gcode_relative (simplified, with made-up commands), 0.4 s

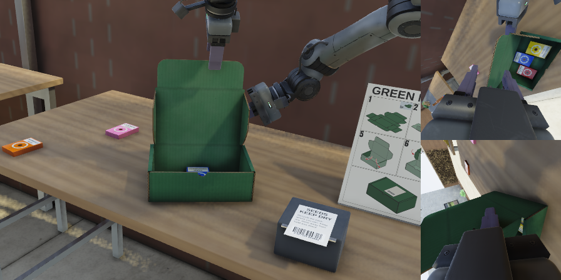R 556 -88 139, 10 86 -50, -5 -50 -87, 0. L 536 -31 314, 46 -5 -88, -88 9 -47, 56. Base. Camera -460 188 525, 90 -20 -39, -20 -98 5

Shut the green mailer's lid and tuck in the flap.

T1 G91 G1 X-0.7 Y-1.1 Z0.0
T2 G91 G1 X-2.4 Y-0.2 Z-29.2 A0.1 B-0.4 C0.0 S16.0
